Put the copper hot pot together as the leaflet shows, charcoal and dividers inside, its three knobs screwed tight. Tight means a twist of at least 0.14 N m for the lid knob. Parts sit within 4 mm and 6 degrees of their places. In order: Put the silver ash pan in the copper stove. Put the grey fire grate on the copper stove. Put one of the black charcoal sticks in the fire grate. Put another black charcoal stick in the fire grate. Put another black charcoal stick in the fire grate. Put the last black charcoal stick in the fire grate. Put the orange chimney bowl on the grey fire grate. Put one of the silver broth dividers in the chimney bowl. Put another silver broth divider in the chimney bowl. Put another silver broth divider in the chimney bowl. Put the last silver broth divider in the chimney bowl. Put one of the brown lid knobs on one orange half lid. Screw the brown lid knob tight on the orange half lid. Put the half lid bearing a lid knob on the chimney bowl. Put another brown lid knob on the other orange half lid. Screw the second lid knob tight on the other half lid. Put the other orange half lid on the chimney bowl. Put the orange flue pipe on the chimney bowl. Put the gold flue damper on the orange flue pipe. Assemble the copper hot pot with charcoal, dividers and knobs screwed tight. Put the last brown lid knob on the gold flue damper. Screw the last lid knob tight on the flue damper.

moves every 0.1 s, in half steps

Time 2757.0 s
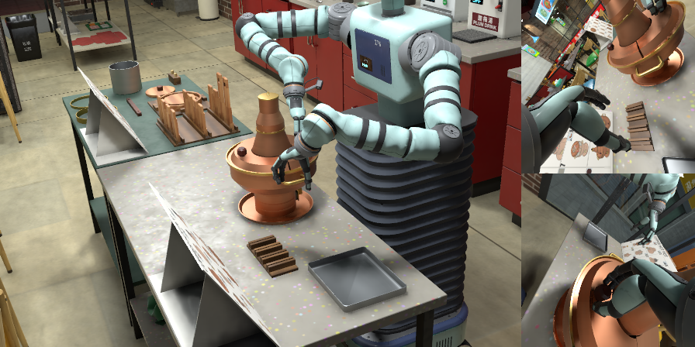C526 R515680679500600500494500400034t512516604i517562605m503562605e483617765 L506676596500600500579500439068t512501605i518421605m503421606e593650583

R502496503500482500500
R501496502500482500500
R503498501500486500500
R503498501500490500500t500502500i500498500m500498500
Rt500508500i500493500m500492500
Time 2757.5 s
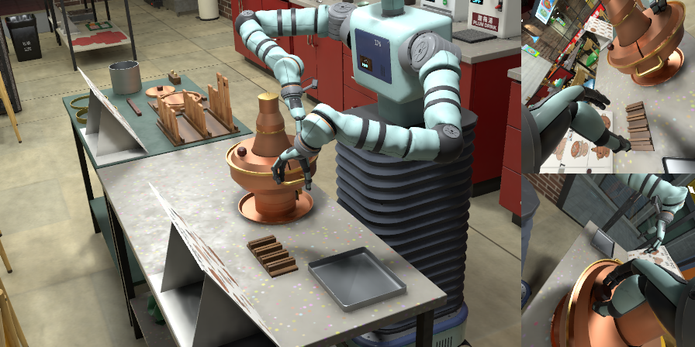C526 R515680679500600500508500400032t512517604i517561605m503562605e483615766 L506676596500600500579500439068t512501605i518421605m503421606e593650583

R502496503500502500500t500511500i500489500m500489500
Rt500502500i500499500m501500500
Rt501511497i500493498m500498499
R501498502t503523492i499486495m500495498
Rt504529488i499481493m500491497
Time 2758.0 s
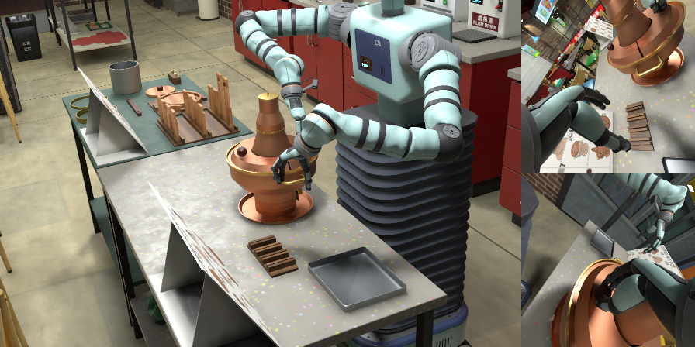C526 R515680679500600500506500400019t513525604i517557605m503555604e483615766 L506676596500600500579500439068t512501605i518421605m503421606e593650583

Ri499481493
Rt503528488i500478492m501491497
hold
R502496503500502500500
R502498503500512500500
R502498503498524501500
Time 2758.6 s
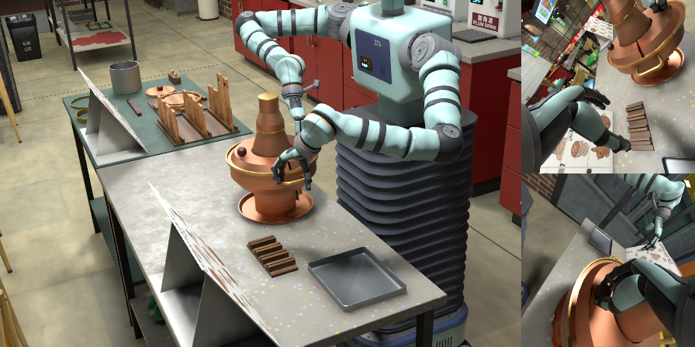C526 R515680679500600500502500400017t513525604i519556605m504554604e483616766 L506676596500600500579500439068t512501605i518421605m503421606e593650583

R501496504498528501500
R499496503500528500500
R501498502500518500500
R501498502t507529487
hold
hold
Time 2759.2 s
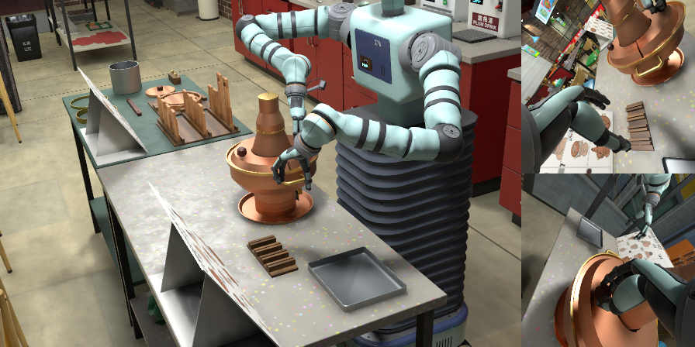C526 R515680679500600500483499401017t510525604i520555605m504554605e483618765 L506676596500600500579500439068t512501605i518421605m503421606e593650583

R501496502500506500500
R501496502500514500500t509529487
R502498503500516500500
R502498503500516500500
hold
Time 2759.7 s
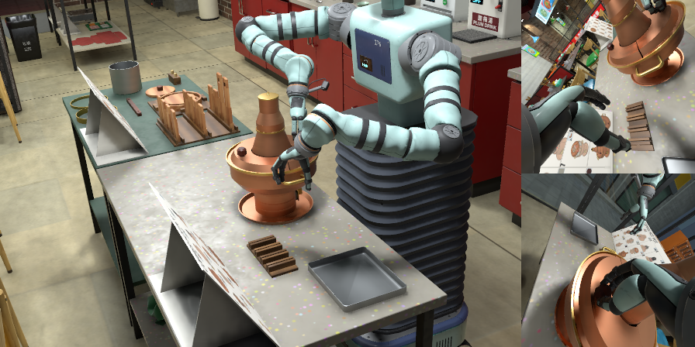C526 R515680679500600500474500403017t509525604i520555605m504555605e482619763 L506676596500600500579500439068t512501605i518421605m503421606e593650583

hold
Rt512528487m500491496
R499496503500502500500
hold
hold
R502498503500488500500t510522492i497484494m500493497
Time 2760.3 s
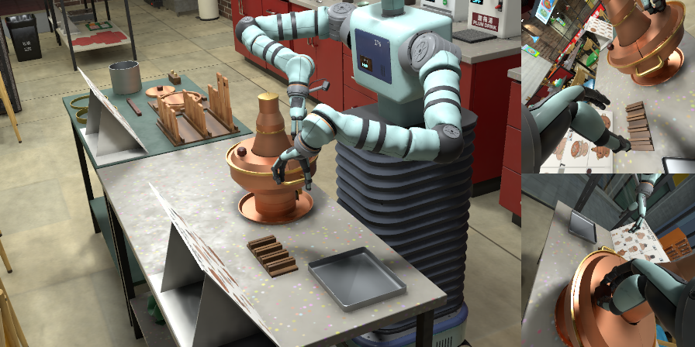C526 R515680679500600500471500404017t509526603i520555605m504555605e482620763 L506676596500600500579500439068t512501605i518421605m503421606e593650583

R502498503500476500500t503508498i498494498m500498499
R501496504500484500500t499500500i500501500m500501500
Rt499499500m500502500
Rt499498500i501501500m500502500
Rt500498500i500501500m500502500
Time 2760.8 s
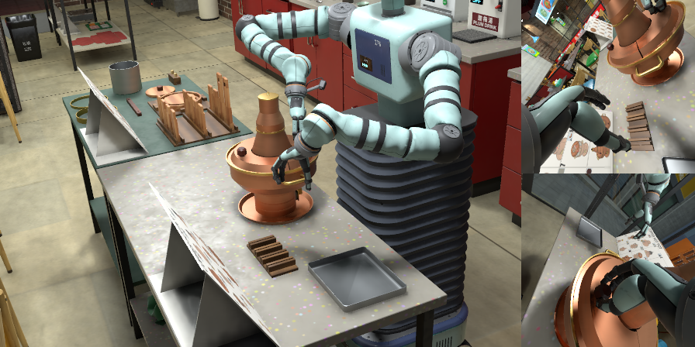C526 R515680679500600500482500402021t509523604i521557605m503557605e483618765 L506676596500600500579500439068t512501605i518421605m503421606e593650583

Rt500493500i500505500m500505500
Rt502493500i498507500m500505500
Ri498504500
Rt502498501i498501500
hold
Rt501500500i499499500
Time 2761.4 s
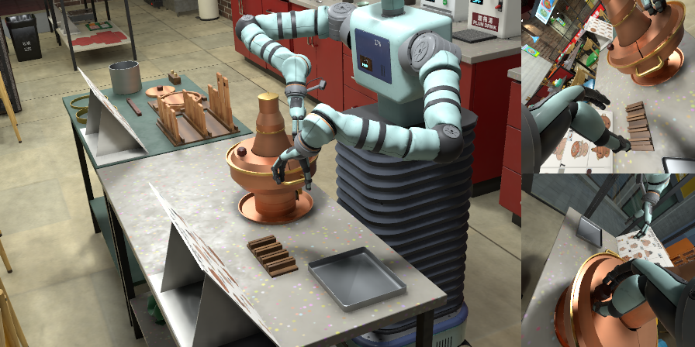C526 R515680679500600500482500402034t511516605i519563605m503562605e483618765 L506676596500600500579500439068t512501605i518421605m503421606e593650583

Rt501500500
R502496503
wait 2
R501492502t501499500i500501500m500502501
R501468502
R501440502
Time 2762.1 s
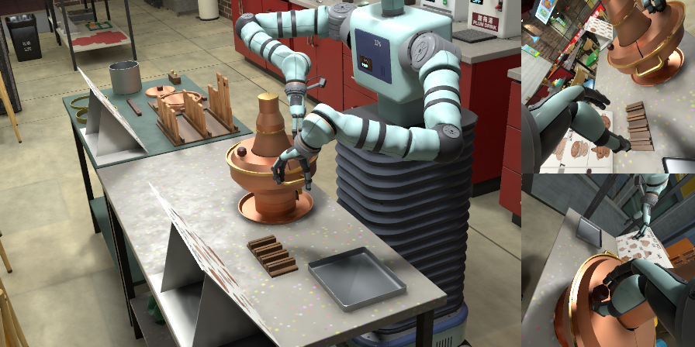C526 R515677679500600500482500402035t513516605i518563605m503563605e483616765 L506676596500600500579500439068t512501605i518421605m503421606e593650583

R501422502500498500500
R502416499500496500500
R499424484500492500500
R497436466500484500500
R492446452500478500500
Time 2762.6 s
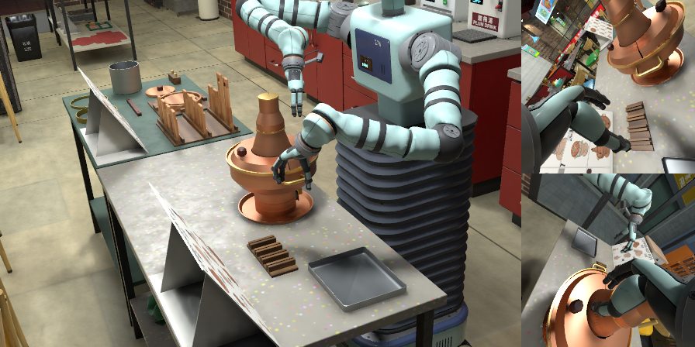C526 R514659676500600500487500401036t513515605i518563605m503564606e484600764 L506676596500600499579500439068t512501605i518421605m503421606e593650583

R489456445500476500500
R487464441500472500500
R485468442498470501500
R482470445498468501500
R478474450498466501500
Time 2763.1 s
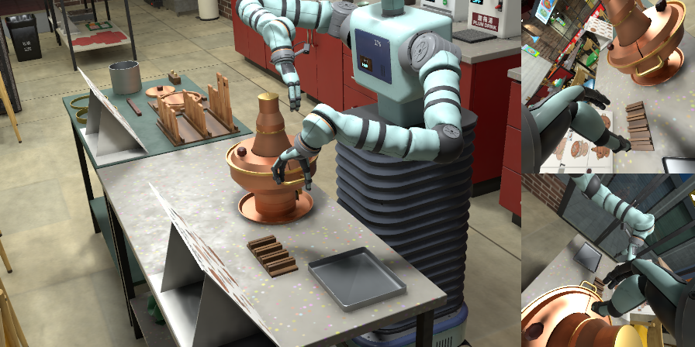C526 R510647658500600501517501401036t513515605i518563605m503564606e485599751 L506676596500600500579500439068t512501605i518421605m503421606e593650583

R471484457498464501500
R465492466498462501500
R454496478498460501500
R445500489500458500500
R444512499500458500500
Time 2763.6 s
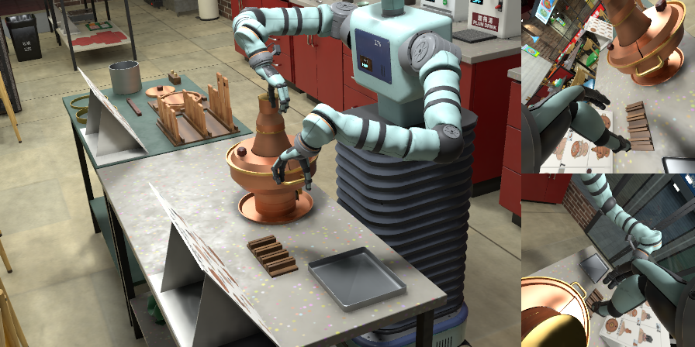C526 R498646649500600501552500415036t513515605i518563605m503564606e485608740 L506676596500600499579500439068t512501605i518421605m503421606e593650583

R445526508498462501500
R449538517498468501500
R452546522499472503500
R455550526499474503500
R454552528501476502500
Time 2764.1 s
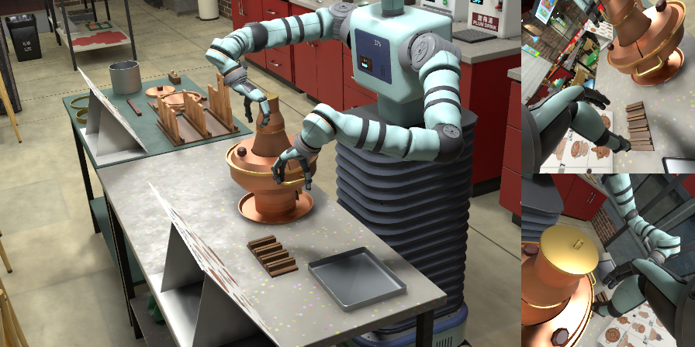C526 R484657653500600500576500435036t513515605i518563605m503564606e486619735 L506676596500600500579500439068t512501605i518421605m503421606e593650583

R455554530501476502500
R458554531499478503500
R465544526499482503500
R475532519501486502500e517526474
R489514512
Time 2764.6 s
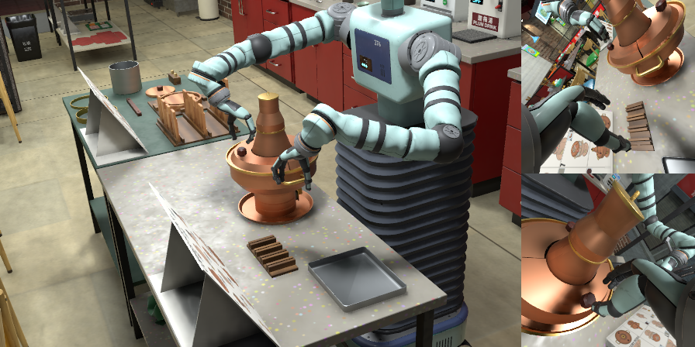C526 R473671660500600500587500452036t513515605i518563605m503564606e489627730 L506676596500600499579500439068t512501605i518421605m503421606e593650583

hold
hold
R494516509500494500500
R490536514500488500500
R495538511500490500500e516522477
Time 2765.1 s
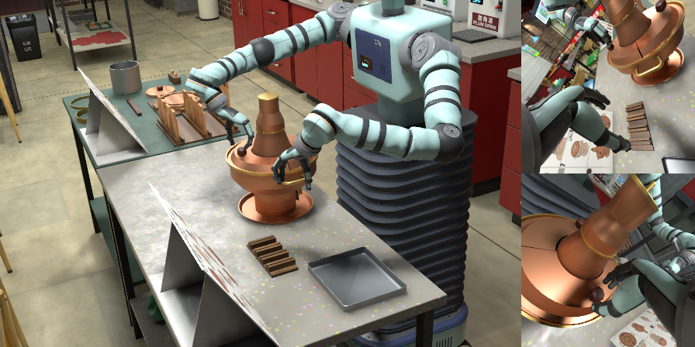C526 R471676662500600500590500456036t513515605i518563605m503564606e491629728 L506676596500600500579500439068t512501605i518421605m503421606e593650583

R499532506t500503500i500497500m500496500e515522483
R501518504498502501500t500509500i500499500m500491500
R503504505498504501500t500510500m500490500
Rt500506499i500495499m500499499
R502496503500502500500t501514495i499488497m500498497
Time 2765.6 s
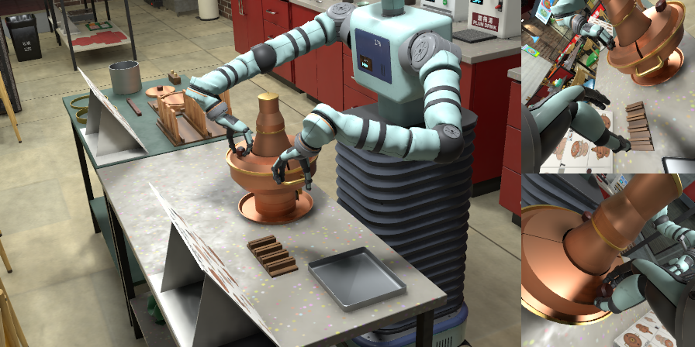C526 R471681662500600500590500456023t513524605i518561605m503558606e491633728 L506676596500600500579500439068t512501605i518421605m503421606e593650583

Rt502521491i499483495m501495496
Rt501514494i499489497m501496498
Rt501516495i500486497m500493499
Rt502516494i500485496
Rt502518494i499484496
R501496504501502502500t502520493i499483495m501492498
